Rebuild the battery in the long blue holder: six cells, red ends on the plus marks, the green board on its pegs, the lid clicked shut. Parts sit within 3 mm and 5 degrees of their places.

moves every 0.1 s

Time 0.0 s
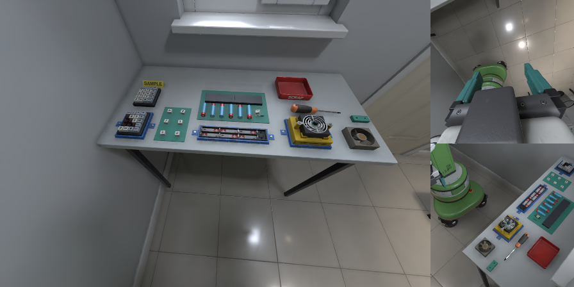C559 R629549244500600500598500479094e626502159

hold
B503501500
B512503500
B522506500
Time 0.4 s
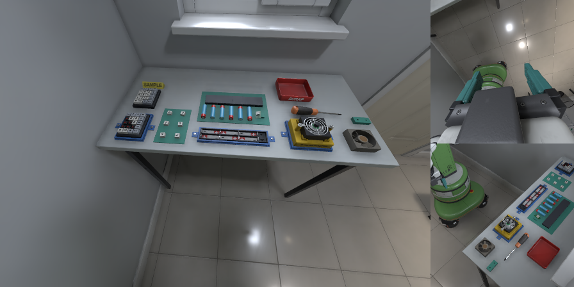C559 R629549244500600500598500479094e626502158

B528508500
B530509500
B527508500
B520506500
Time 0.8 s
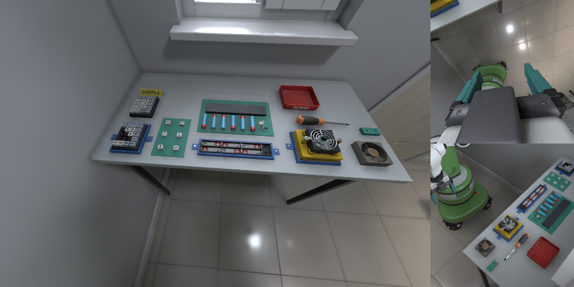C559 R629549244500600500598500479094e626502158

B510503500
hold
hold
hold
hold
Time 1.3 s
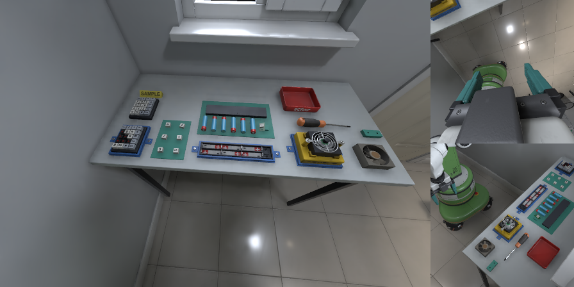C559 R629549244500600500598500479094e626502159

hold
R493503505500496500481
R484506511500492500500
R474510519500487500500
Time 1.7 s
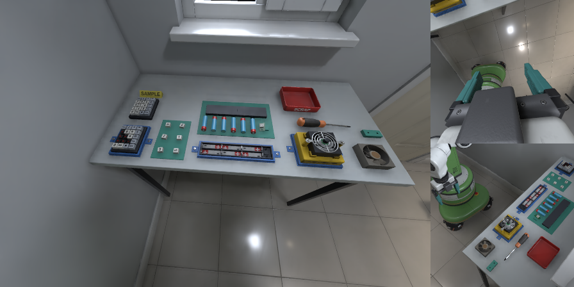C559 R625550248500600500599500487094e628503161

R466513525500483500500
R459516532500479500500e514505538
R455518536500477500500e514504547
R453519539500475500500e513506555
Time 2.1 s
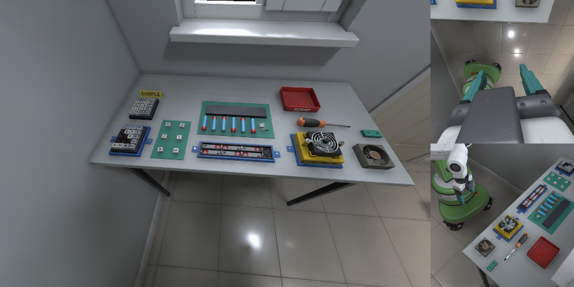C559 R607558262501600500598499519075e633505177

R452520539500475501500e510509559
R450520536500475501500e506511561
R449519533501475500500e501510561
R448519532501475500500e496510563
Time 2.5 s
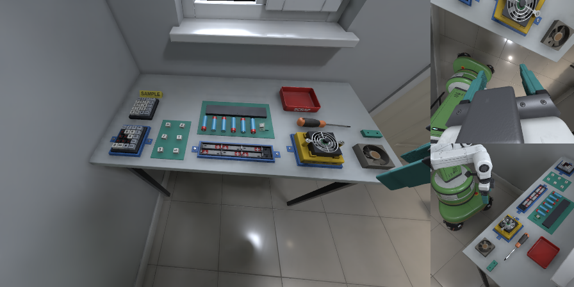C559 R585566277500600500584500554075e636509204

R448519533500475500500e491512566
R449519534500475500500e486514566
R450519535501475501500e481515563
R451519535501476501500e476514560
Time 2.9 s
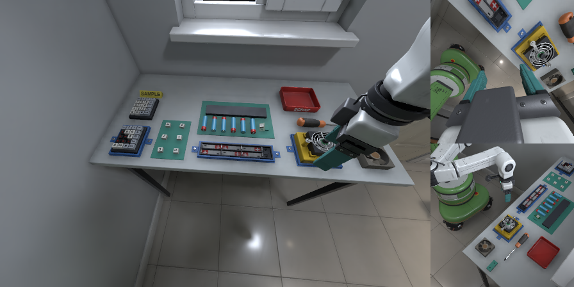C559 R563575291500600500559500581075e630514232

R451519536501476500500e471512558
R451519536500475500500
R452518535500475500500
R456517532501478500500
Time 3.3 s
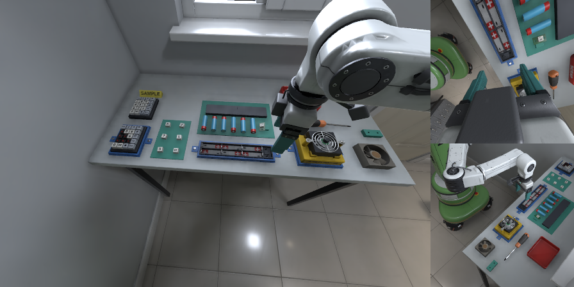C559 R542583306501600499526501597075e616520256

R462515528501481501500
R472511521500486501500e474507525
R481507515501490500500
R490503508501495500500
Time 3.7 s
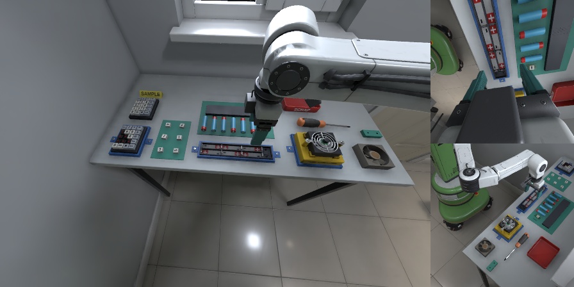C559 R532587314500600500508500600075e604524268

hold
hold
hold
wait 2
R500505507
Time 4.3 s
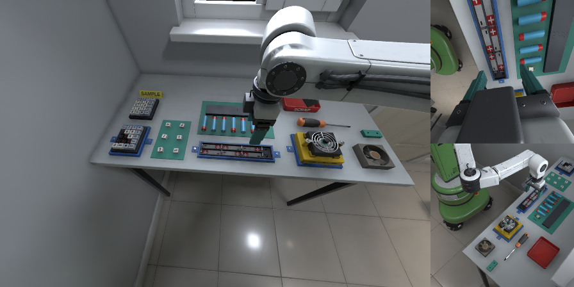C559 R531588315500600500507500600075e603524269

R499512515
R498519524
R497524531
R497526534e481514513
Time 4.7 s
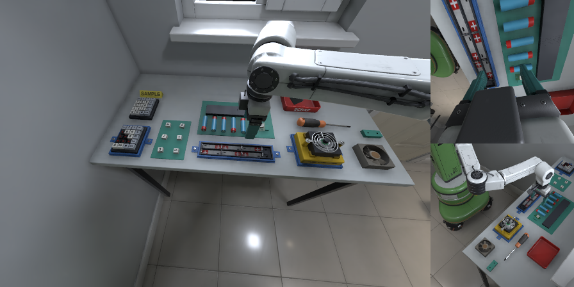C559 R530597326500600499507501600075e598529273

R497526533e479514513
R498521528e481511511
R499515520501501500500
R500508510
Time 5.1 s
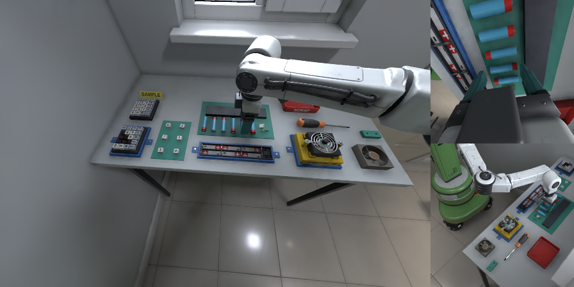C559 R529606337500600500507500600075e591535277

hold
hold
R500499500
R500500500
R499504500
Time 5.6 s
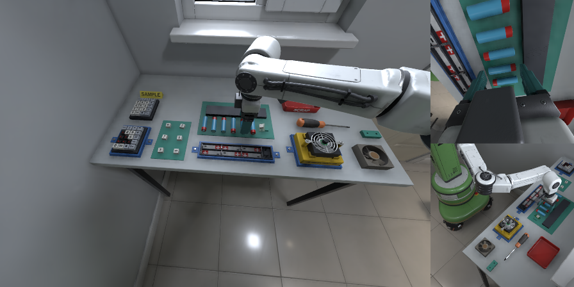C559 R529606337500600500508500600075e590535277

R499508500500499500500
R500507500
hold
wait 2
R500499499500500500482
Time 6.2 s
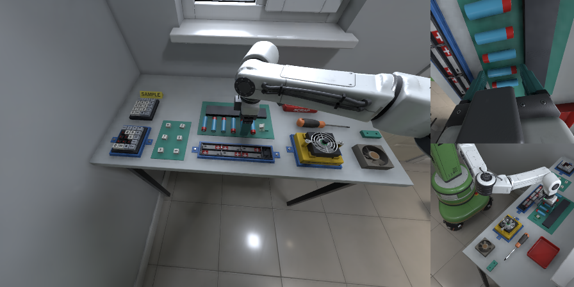C559 R529608337500600500507500600075e590537277

hold
hold
hold
hold
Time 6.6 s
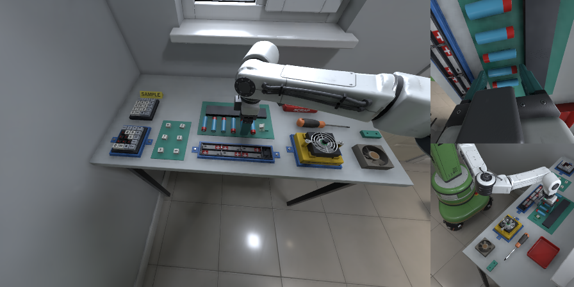C559 R529608337500600500507500600072e590537277

hold
hold
hold
R500496500
R500490500500500500504
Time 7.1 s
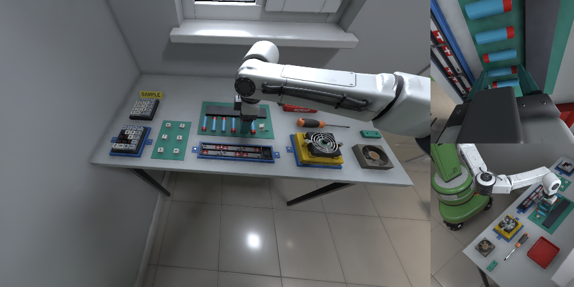C559 R529608337500600500507500600065e590537277

R500485497500506500500
R501482491500517500500
R503484483500530500500e512491494
R505490476500542500500e516493491
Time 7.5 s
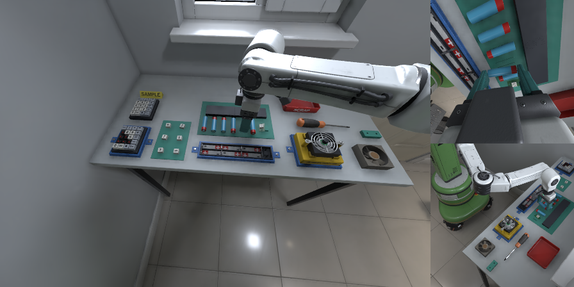C559 R530601333500600501530500595065e593533276

R506495472499550500500e520498487
R506498471499553500500e520502486
R506499471500553500500e517504487
R505499470500553500500e516505487
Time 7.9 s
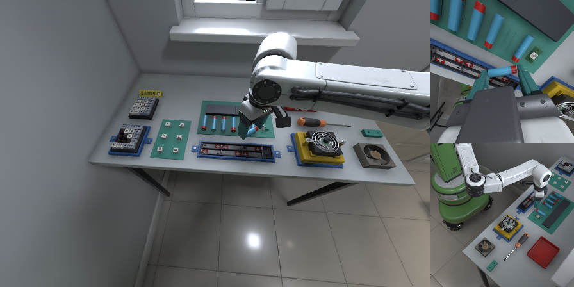C559 R532599321500600500587499549065e601533270

R505500473500548500500e514505488
R504502480499537500500e512505490
R503503488500524501500
R501505494500511500500
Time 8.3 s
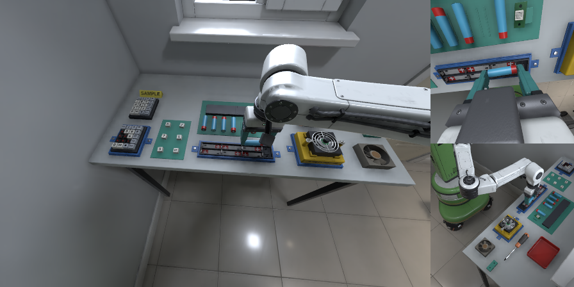C559 R534599312500600500600500495065e606535266

R500504498
hold
hold
R500500500
hold
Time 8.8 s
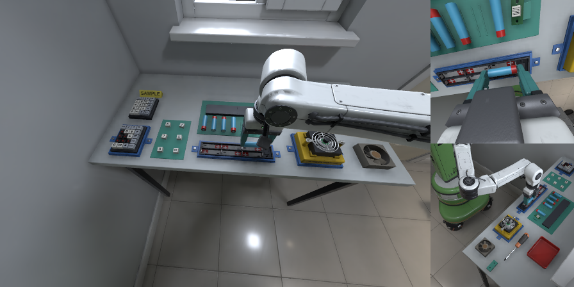C559 R534601312500600500600500493065e606535266

R500502501
R500507501
R500510500
R500509500
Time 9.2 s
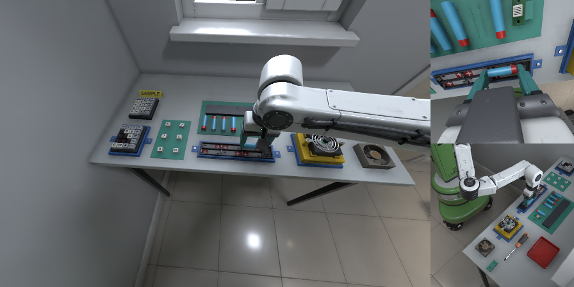C559 R534604312500600500600500493065e606537266

R500508500
R500508500
R500508499
R501507499
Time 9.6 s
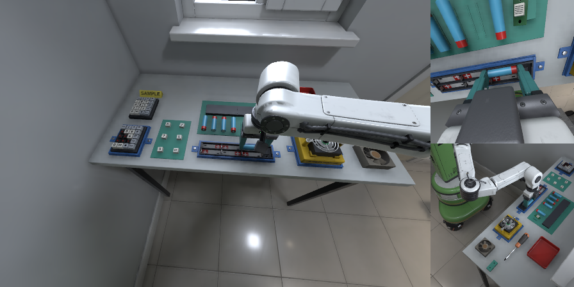C559 R534607312500600500600500493065e606539266

hold
R501501500
R501500500
hold
R500499499500500500500
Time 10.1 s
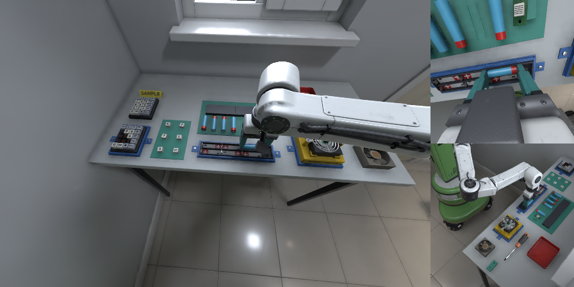C559 R534606312500600500600500493065e606539266

hold
R500499500
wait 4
R500499500500500500511
hold
hold
hold
